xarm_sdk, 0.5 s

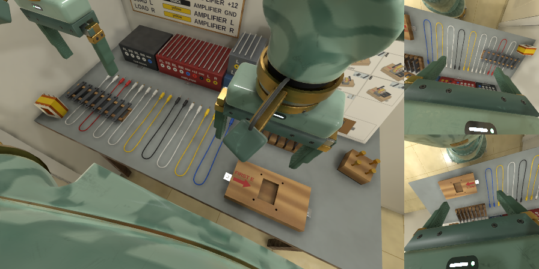R 285 9 317, 0 0 -100, 0 100 0, 110. L 319 374 328, 0 0 -100, 0 100 0, 110. Base. Head 25 60. Camera 128 29 576, 46 22 -86, 43 -90 0
right.set_servo_cartesian([285.1, 9.5, 317.0, -180.0, -0.1, 180.0])
right.set_gripper_position(850)
left.set_servo_cartesian([319.0, 373.5, 328.2, 179.9, 0.0, 179.8])
left.set_gripper_position(850)
base.move(0.0, 0.0, 0.0)
head.move(25.3, 59.5)

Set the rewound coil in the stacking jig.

right.set_servo_cartesian([285.1, 9.8, 317.0, -180.0, 0.0, 180.0])
left.set_servo_cartesian([312.3, 455.0, 281.2, 175.1, -2.5, 162.2])
left.set_gripper_position(584)
base.move(0.0, 0.1, 0.0)
head.move(25.4, 59.4)
